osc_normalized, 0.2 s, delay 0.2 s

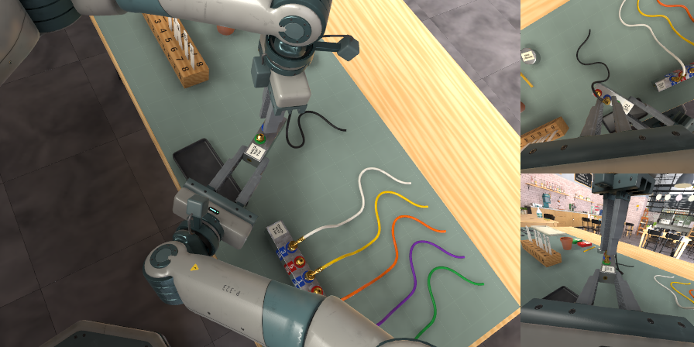R 615 215 85, 87 42 -27, 44 -90 0, 35. L 671 249 129, 0 0 -100, -42 -91 0, 21. Camera 375 1 731, 33 26 -91, 80 -58 13

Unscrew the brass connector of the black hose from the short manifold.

[0.000, 0.000, 0.000, 0.000, 0.000, 0.000, 0.62, -0.005, 0.002, -0.004, 0.002, -0.005, 0.606, 0.85]
